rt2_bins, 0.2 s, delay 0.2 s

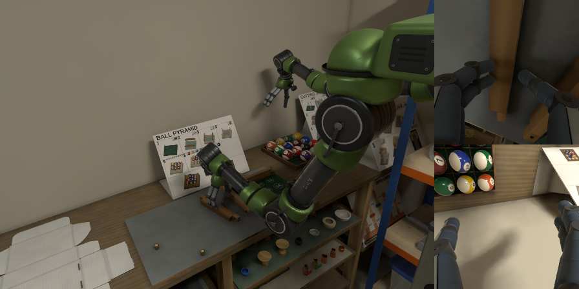R 831 -214 289, 16 31 -94, -11 95 30, 126, tips 0 -75 146, 12 74 147, -12 74 147. L 572 303 41, -4 19 -98, 26 -94 -20, 31, tips 0 25 146, 12 -24 147, -12 -24 146. Base. Camera -251 716 741, 80 -42 -43, -49 -87 -8

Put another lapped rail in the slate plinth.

0 128 128 128 128 128 128 0 128 128 128 128 128 128 128 128 128 127 132 127 125 127 128 191 128 128 128 128 128 128 128 128 128 128 128 128
